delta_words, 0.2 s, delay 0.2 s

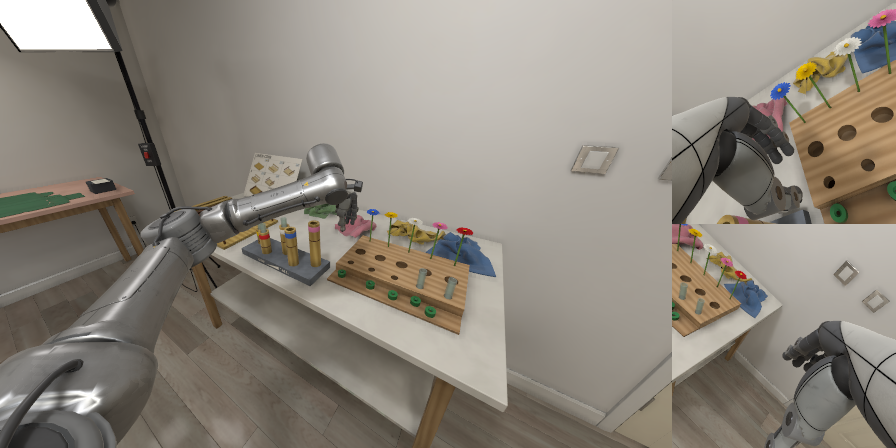R 484 150 107, 0 100 0, 36 0 93, 104, tips 9 -10 133, 25 112 135, 7 113 135, -11 113 131. L 33 318 629, 0 100 1, -41 1 -91, 35, tips 14 -25 134, 26 -77 135, 7 -77 135, -11 -44 71. Base. Head 21 27. Camera 522, 0 45 89, 100 0 0

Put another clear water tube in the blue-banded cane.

R right 0 tipaway 0 L right 89 down 28 near 41 cw 7 close 1t500500500i500500500r500500500 B500500500
